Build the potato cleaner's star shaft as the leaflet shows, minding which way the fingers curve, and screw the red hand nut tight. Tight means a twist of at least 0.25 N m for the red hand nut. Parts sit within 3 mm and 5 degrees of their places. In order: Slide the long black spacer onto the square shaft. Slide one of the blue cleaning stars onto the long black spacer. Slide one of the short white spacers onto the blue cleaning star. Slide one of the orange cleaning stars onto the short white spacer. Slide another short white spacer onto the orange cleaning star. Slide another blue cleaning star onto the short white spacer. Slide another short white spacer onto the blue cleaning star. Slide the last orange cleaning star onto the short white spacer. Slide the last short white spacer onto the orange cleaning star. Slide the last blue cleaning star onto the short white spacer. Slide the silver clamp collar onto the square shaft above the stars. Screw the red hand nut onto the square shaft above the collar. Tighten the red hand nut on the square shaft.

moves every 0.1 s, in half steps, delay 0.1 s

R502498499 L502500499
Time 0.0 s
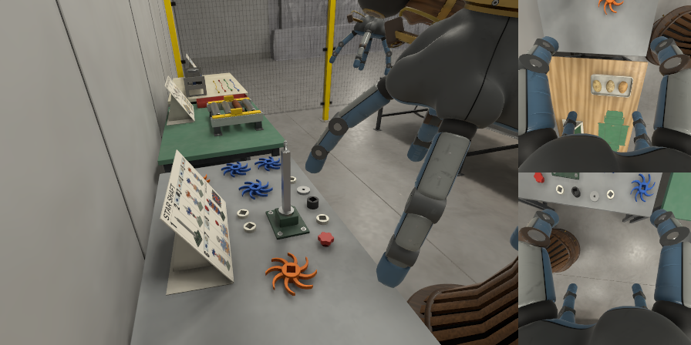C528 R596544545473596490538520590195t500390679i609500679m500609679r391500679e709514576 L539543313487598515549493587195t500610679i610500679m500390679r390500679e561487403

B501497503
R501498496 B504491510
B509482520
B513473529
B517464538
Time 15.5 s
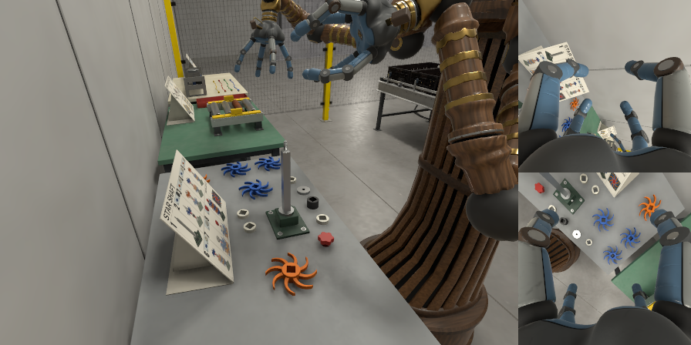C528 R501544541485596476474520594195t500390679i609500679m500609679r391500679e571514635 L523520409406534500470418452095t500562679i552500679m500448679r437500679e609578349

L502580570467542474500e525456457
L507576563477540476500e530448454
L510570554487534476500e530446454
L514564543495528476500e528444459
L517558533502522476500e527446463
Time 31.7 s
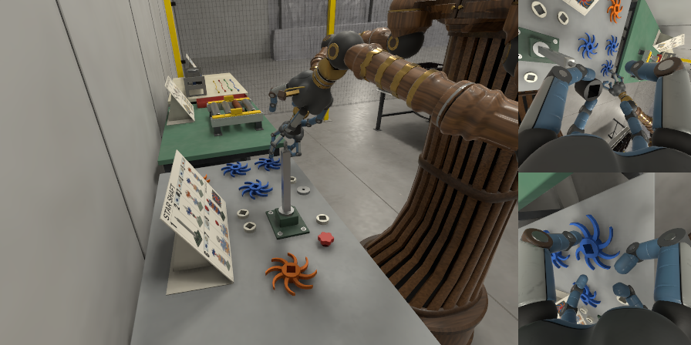C528 R518649571458591501561529427082t500433679i534500632m500534632r432500679e592533649 L519567461462571559413450505082t500562679i539502680m497461680r437500679e605542337

L477520484
L493528494498502501500
L500532498
L505532497
L505530497
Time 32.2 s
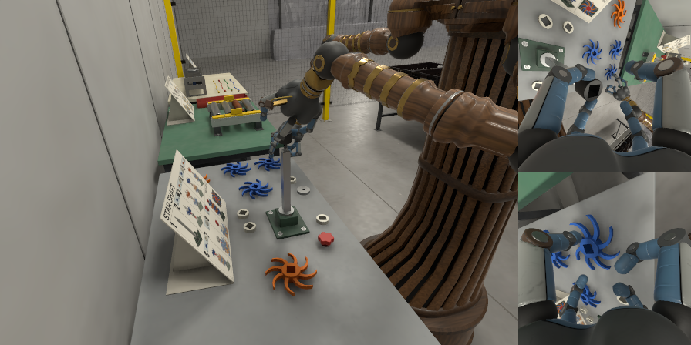C528 R518649571458591501561529427082t500433679i534500632m500534632r432500679e592533649 L513574457464573558413450508082t500562679i539502680m497461680r437500679e605546338

L502528499
L502524499
L502522499e499506504
L502526499
L503536497
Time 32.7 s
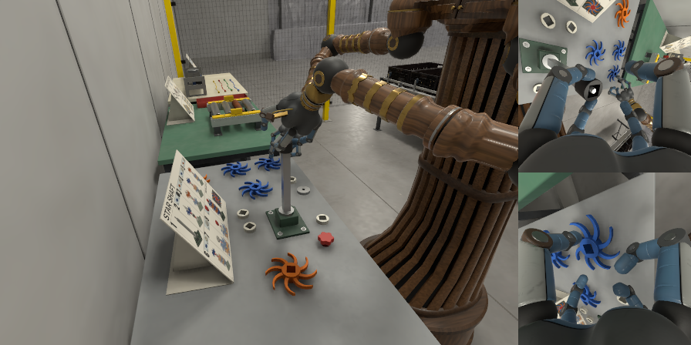C528 R518649571458591501561529427082t500433679i534500632m500534632r432500679e592533649 L513582457464573558414450508082t500562679i539502680m497461680r437500679e606550338

L503554497
L502574499
L502584499e510544511
L502588499
L502588499
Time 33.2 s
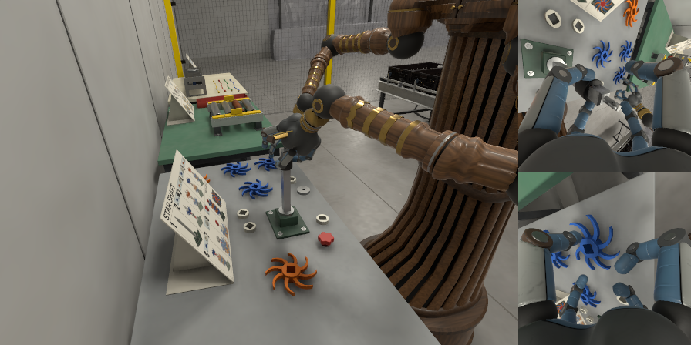C528 R518649571458591501561529427082t500433679i534500632m500534632r432500679e592533649 L513600457464573558414450508082t500562679i539502680m497460680r437500679e610562340

R500502500 L503588497498498500500
R488518499 L503586497
R478538497502502500500 L502588499
R482550496 L502588499
R492552498 L503582497
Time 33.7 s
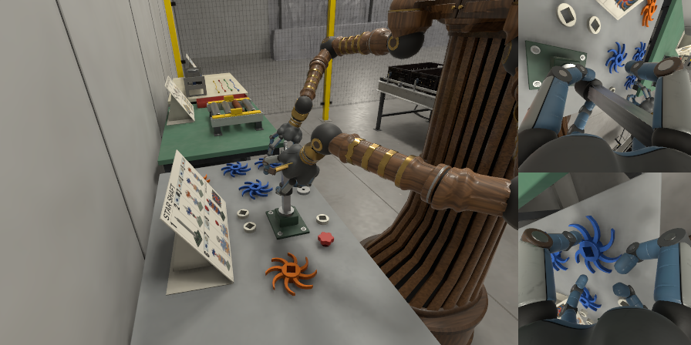C528 R514655571458591502561530426082t500433679i534500632m500534632r432500679e589539647 L513625457464573558413451508082t500562679i539502680m497460680r437500679e614575344

R500544500 L503566497
R502532500 L502548499e502518509
R502516499 L502524499
L502506499
Li498497498m505503498
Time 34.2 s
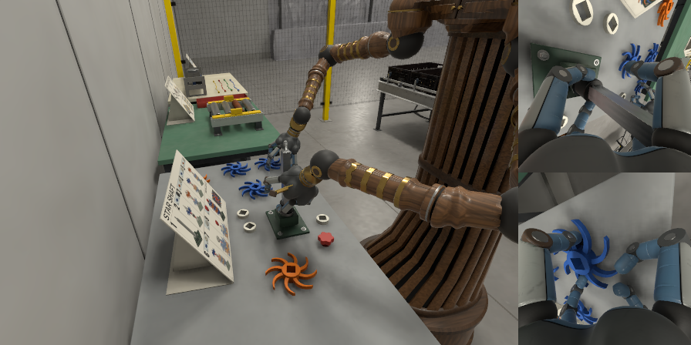C528 R514664571458591502561530426082t500433679i534500632m500534632r433500679e589545645 L513639457464573558413451508082t500562679i539502680m496461680r437500679e616580346

R502498499500502500500 Li497495497m508504497
Li497493497m512506496
Li507496498m507492499
Li507496498
Li508497499m503490500
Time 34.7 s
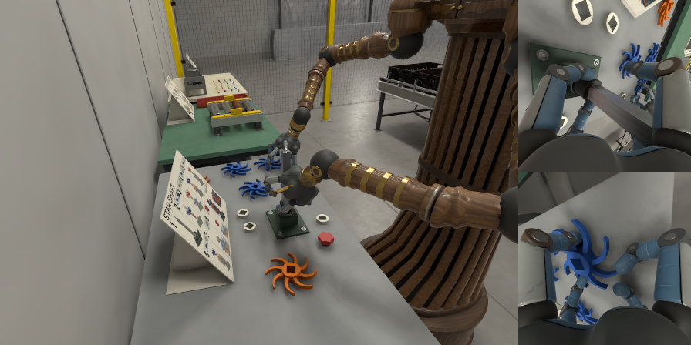C528 R514664571458591503560530426082t500433679i534500632m500534632r433500679e589546645 L513639458464573557413451508086t500562679i543501678m500456678r437500679e615580346

Li512500501m497488501
Li508503502m494491501
Rr500499499 Li503502502m497498501
Li499500501m500503500
Li498499500m502503500
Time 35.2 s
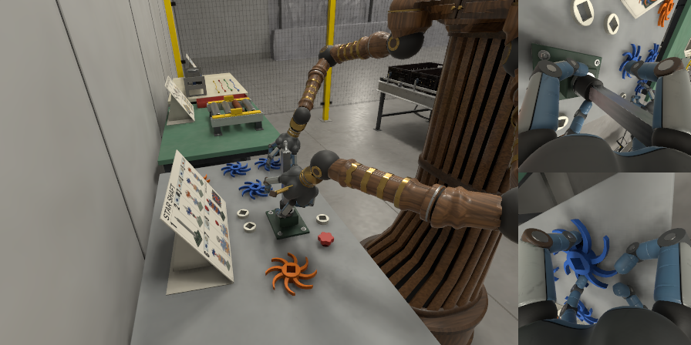C528 R514664571458591503560530426082t500433679i534500632m500534632r433500679e589546645 L513639457463573557413451508097t500562679i554502679m497445679r437500679e616580346

hold
Rr500501501
Lm501501500
hold
Li500499500
Rt500514500r512500500
Rt500515500r513500500
Rr512500500
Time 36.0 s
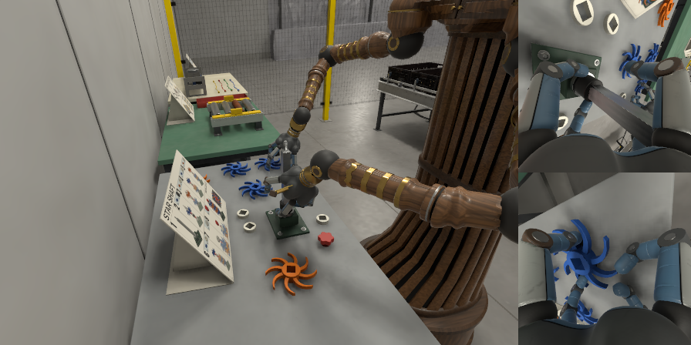C528 R514664571458591503560530426074t500440679i534500632m500534632r438500679e589546645 L513639457463573557413451508094t500562679i553500679m500448679r437500679e615580346

Rt500510500r514500498
Rt500511499r515498497
Rt500513498r516496496
Rt500512497r517493496
Rt500511496r517490496
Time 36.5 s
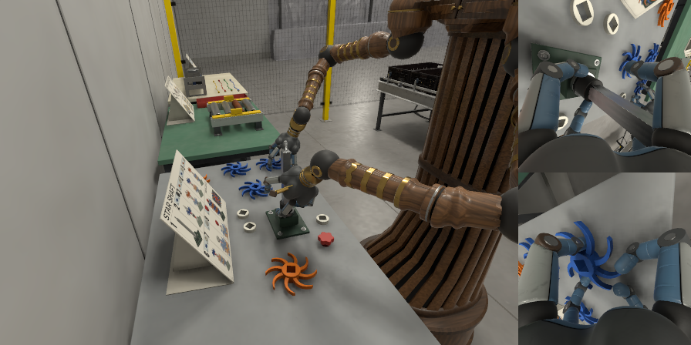C528 R513664571458591503560530426066t500449680i534500632m500534632r445504679e589546645 L513639457463573557413451508094t500562679i553500679m500448679r437500679e615580346

Rt500510495r516488496
hold
hold
L510488486
L519474472
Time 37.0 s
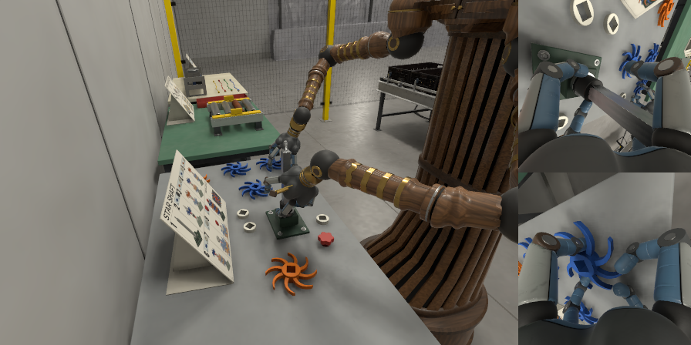C528 R514664571458591503560530426066t500449678i534500632m500534632r445503679e589546645 L514639457464573557413451508094t500562679i553500679m500448679r437500679e616579345

L527460455
L536450445502500500500
L543440432
L547432423502500500500
L543424422502498499500
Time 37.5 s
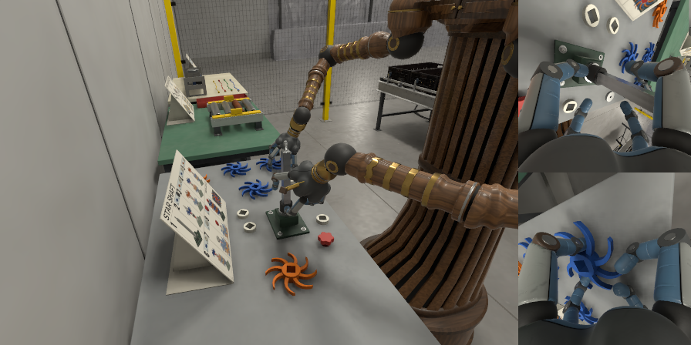C528 R514664571458591502560530426066t500449678i534500632m500534632r445503679e589546645 L522626442462573558414450507094t500562679i553500679m500448679r437500679e631571334

L532422425502498499500
L503428443502498500500
L471436460504498501500e488460489
L431444479
L399446492504498501500
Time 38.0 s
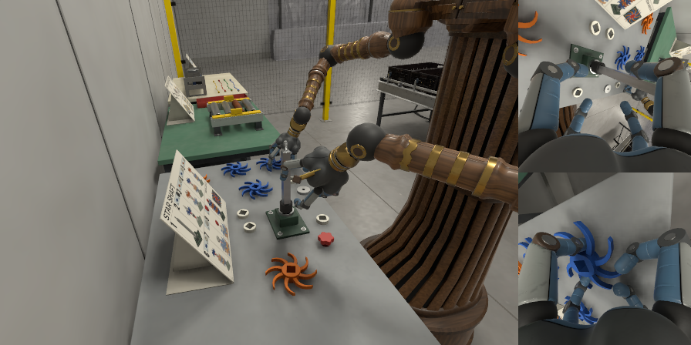C528 R514664571458591503560530426066t500449678i534500632m500534632r445503679e588546645 L522607427460571558414449503094t500562679i553500679m500448679r437500679e634560328

L382450504504496501500e400478530
L375454513504496501500e395472536
L374456519503494503500e390470546
L377456522e397474551
L389458525501496504500e407478554
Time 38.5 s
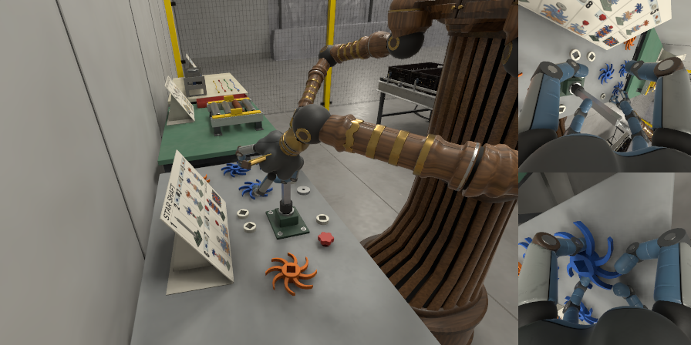C528 R514664571458591503560530426066t500449678i534500632m500534632r445503679e589546645 L492595429460569560414450500094t500562679i553500679m500448679r437500679e612554336

L403464526501494504500e420476551
L429472522
L455480516
L480488506
hold
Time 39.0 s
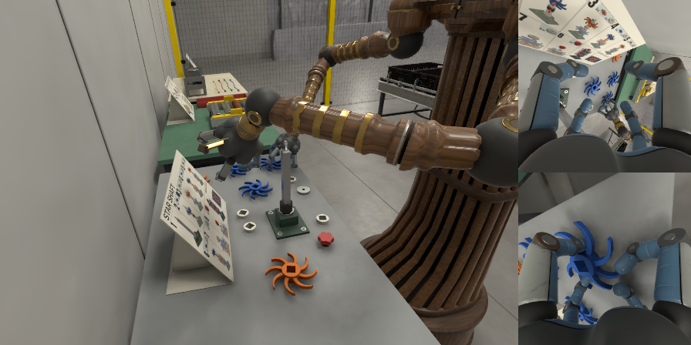C528 R514664571458591502560530426066t500449678i534500632m500534632r445503679e589545645 L468587436457568559414449497094t500562679i553500679m500448679r437500679e592548348

hold
hold
R502478499 L502500500
R501452494
R503424480
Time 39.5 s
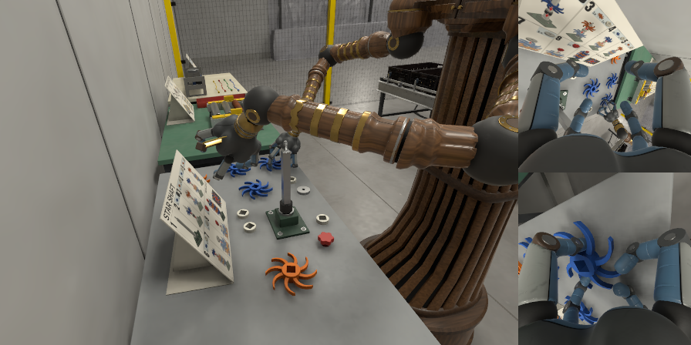C528 R514661571458591503560530426066t500449678i534500632m500534632r446503679e589542646 L468587436457568559415448497094t500562679i553500679m500448679r437500679e592548348

R505406460
R506396440
R507394421
R507396409500498500500
R508400405 L502498499
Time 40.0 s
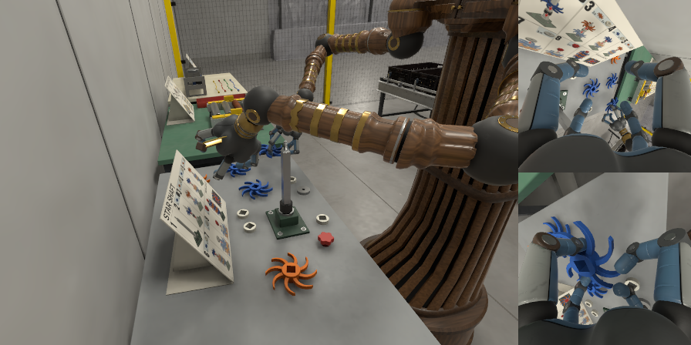C528 R515635556458591503560530426066t500449678i534500632m500534632r446502679e579528642 L468587436456568559415448497094t500562679i553500679m500448679r437500679e592548348

R509404401
R510406398
R509408395e416458422
R509412393e417456416
R510414391500498500500e423462411
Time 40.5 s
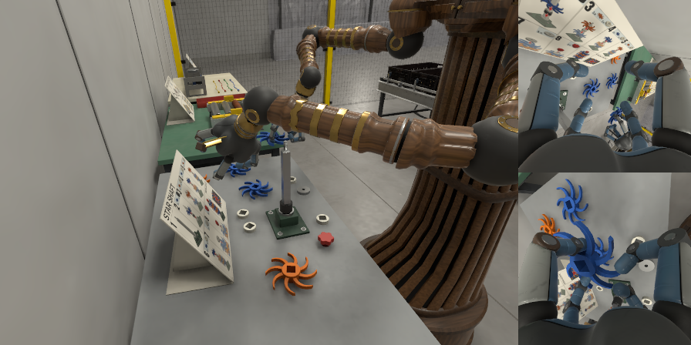C528 R517610529458591502560530426066t500449678i534500632m500534632r446502679e558517625 L468587436456568559415448497094t500562679i553500679m500448679r437500679e592548348

R510416389e426462404
R510420389
R511424387
R512430383
R512434382500498500500e448468381
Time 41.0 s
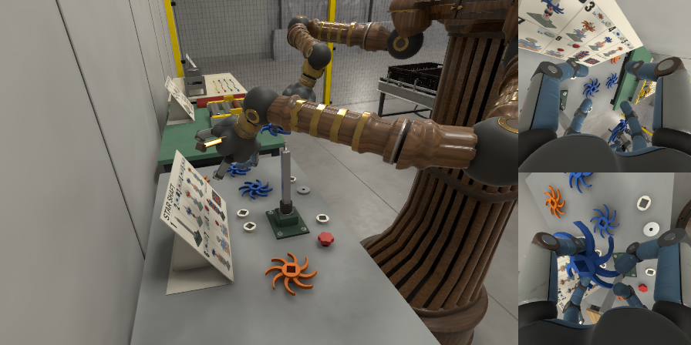C528 R519588499458591502561530427066t500449678i534500632m500534632r446502679e540507597 L468586435456568559415448497094t500562679i553500679m500448679r437500679e592548348

R513442378e456466376
R513452376e462476374
R514464372e469492365
R516476374e476500367
R516492382e484508379
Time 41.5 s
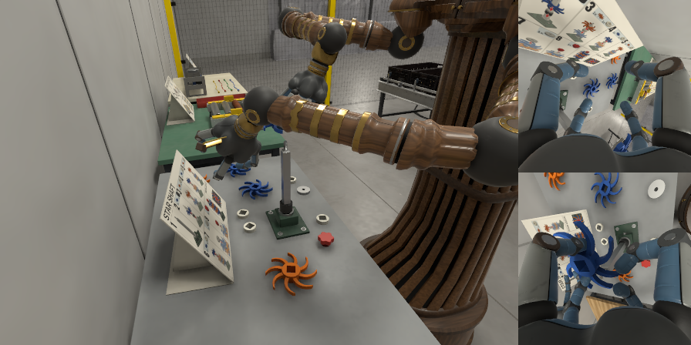C528 R522576465459591503561530427066t500449678i534500632m500534632r446502679e531501561 L468587435456568559415448497094t500562679i553500679m500448679r437500679e592548348

R514504400e492510397
R511510429e497510425
R507508454
R503504480
hold
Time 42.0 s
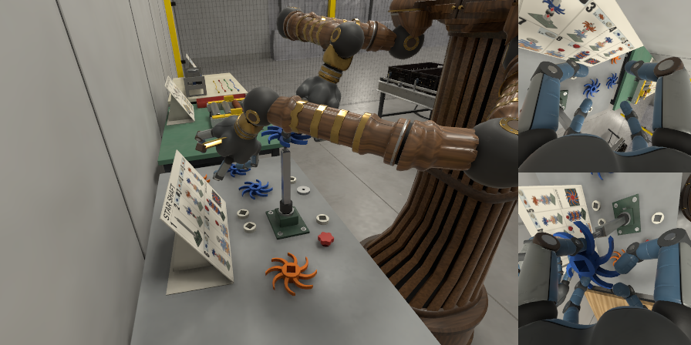C528 R524577443459591503561530427066t500449678i534500632m500534632r446502679e530502542 L468587435456568559415448497094t500562679i553500679m500448679r437500679e592548348

hold
R503498503
hold
hold
R501498504
